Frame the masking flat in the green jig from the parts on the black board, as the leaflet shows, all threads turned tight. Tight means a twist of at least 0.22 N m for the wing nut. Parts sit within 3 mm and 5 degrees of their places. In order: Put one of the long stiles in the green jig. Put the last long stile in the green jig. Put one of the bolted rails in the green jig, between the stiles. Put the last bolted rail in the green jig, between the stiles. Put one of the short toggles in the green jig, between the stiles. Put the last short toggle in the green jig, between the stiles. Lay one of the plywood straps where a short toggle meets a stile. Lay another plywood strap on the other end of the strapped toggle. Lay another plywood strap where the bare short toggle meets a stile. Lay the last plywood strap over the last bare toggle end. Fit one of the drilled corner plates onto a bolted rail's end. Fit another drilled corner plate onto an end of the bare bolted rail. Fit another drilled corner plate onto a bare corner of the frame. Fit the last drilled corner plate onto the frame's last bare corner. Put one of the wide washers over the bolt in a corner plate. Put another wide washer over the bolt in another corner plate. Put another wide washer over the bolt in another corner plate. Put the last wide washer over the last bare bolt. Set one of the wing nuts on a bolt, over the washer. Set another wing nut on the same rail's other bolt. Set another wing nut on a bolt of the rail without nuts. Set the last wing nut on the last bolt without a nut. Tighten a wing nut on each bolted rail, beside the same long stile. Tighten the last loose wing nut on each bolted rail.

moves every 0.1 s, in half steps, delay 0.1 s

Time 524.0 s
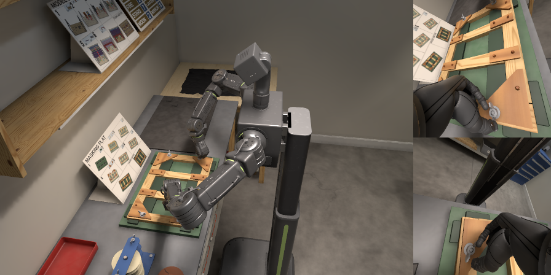C537 R483791599473594523570535438010t506508603i517532594m504529564r492528556l484529550e515704652 L456791499520594471552465422013t513496605i517468594m504471564r493472557l483471551e480707430

R511500509500448498500 L493500493500448504500
hold
hold
R502500500502498500500 L502498500500498500500
hold
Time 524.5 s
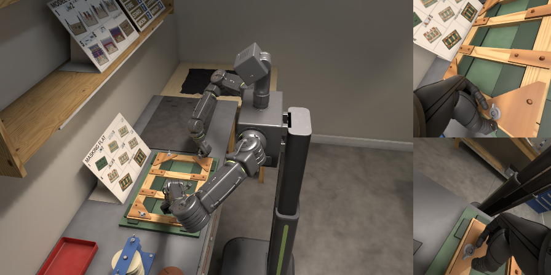C537 R484791600469594513586534463010t506508603i517532594m504529564r492528556l484529550e513704651 L455791498527594479574466442013t513496605i517468594m504471564r493472557l483471551e482709429

hold
R502498500
Rt503498501
Rt506497501
Rt506497501
hold
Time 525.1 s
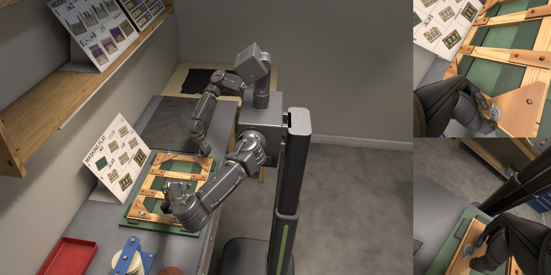C537 R484791600469594514586534463012t509506604i517532594m504529564r492528556l484529550e513703651 L455791498527594479574466442013t513496605i517468594m504471564r493472557l483471551e482709429

hold
Rt501499500
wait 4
R502518498500502500500 L502518500500504500500
R500534496498510500500 L502534502500512500500
R497532492498534500500 L507532505500534500500e486506518
R493520491500562500500 L511520509500560502500e482494518
